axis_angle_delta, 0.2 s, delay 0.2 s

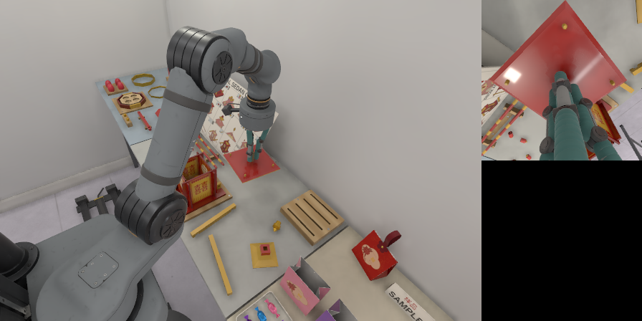R 570 188 954, 1 1 -100, -15 -99 -1, 14. Base. Camera 165 -252 1505, 45 56 -70, 80 -59 5

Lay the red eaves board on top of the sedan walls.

position: -8.5 5.4 0.6; rotation: -0.02 0.09 1.00 3.4; gripper: 0.7
base: 0.0 0.0 0.0
